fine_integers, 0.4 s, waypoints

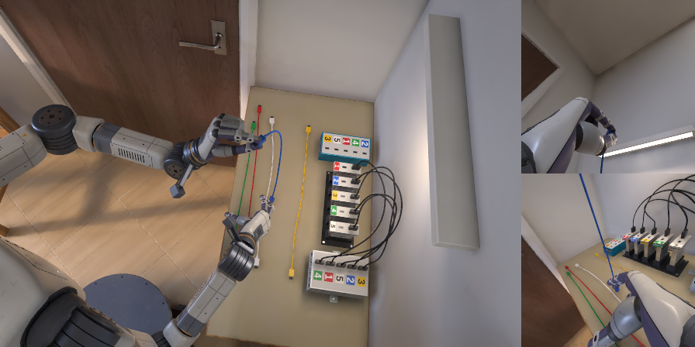R 533 -294 897, 41 64 -65, 82 -57 -4, 96, tips 15 -11 123, 24 103 125, 7 104 125, -10 40 66, -21 39 60. L 554 -299 1275, 35 -92 18, -15 -25 -96, 0, tips 17 -38 124, 18 -56 126, 7 -45 62, -10 -43 56, -22 -42 51. Base. Camera 207 -480 2000, 37 17 -91, 50 -86 4
53284,-29358,89669,-22513,-11544,-9977,9600,1484,-1091,12337,2387,10311,12463,654,10443,12537,-971,4047,6611,-2136,3870,5985,55430,-29942,127522,-5734,18588,-23291,0,1658,-3788,12442,1784,-5560,12610,652,-4508,6249,-1033,-4278,5593,-2193,-4168,5109,0,0,0

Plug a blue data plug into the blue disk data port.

53651,-29698,87736,-23482,-14272,-9829,5702,1497,1207,12434,2384,7793,12527,652,8231,12482,-977,4062,6524,-2117,3865,5991,55427,-29943,127529,-5725,18580,-23294,0,2071,-6031,11514,2000,-3273,11573,648,-4510,6312,-1068,-4229,5632,-2153,-4166,5120,0,-6,-5
